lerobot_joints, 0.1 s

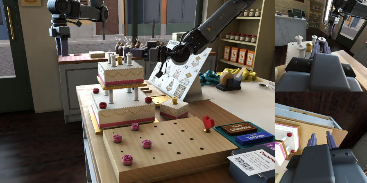R joints -31 3 2 131 19 -100 13, 250 -290 1007, 0 0 -100, -53 -85 0, 37. L joints 15 49 -70 94 -8 44 23, 313 54 1038, 12 -99 4, -99 -12 -2, 15. Torso joints 647. Base. Camera 1190 357 1182, -91 -27 -32, -29 96 0
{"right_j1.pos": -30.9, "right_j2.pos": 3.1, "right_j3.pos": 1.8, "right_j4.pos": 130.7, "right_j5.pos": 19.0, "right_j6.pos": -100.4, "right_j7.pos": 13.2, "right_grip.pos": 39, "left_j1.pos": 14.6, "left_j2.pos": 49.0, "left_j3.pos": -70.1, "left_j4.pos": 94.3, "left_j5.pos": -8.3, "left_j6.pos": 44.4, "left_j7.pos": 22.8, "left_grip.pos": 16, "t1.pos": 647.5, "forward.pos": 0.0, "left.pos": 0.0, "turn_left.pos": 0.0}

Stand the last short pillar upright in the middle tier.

{"right_j1.pos": -30.9, "right_j2.pos": 3.1, "right_j3.pos": 1.8, "right_j4.pos": 130.7, "right_j5.pos": 19.0, "right_j6.pos": -100.4, "right_j7.pos": 13.1, "right_grip.pos": 39, "left_j1.pos": 14.6, "left_j2.pos": 48.5, "left_j3.pos": -70.3, "left_j4.pos": 93.4, "left_j5.pos": -8.2, "left_j6.pos": 44.9, "left_j7.pos": 22.4, "left_grip.pos": 0, "t1.pos": 647.5, "forward.pos": -0.1, "left.pos": -0.2, "turn_left.pos": 0.0}
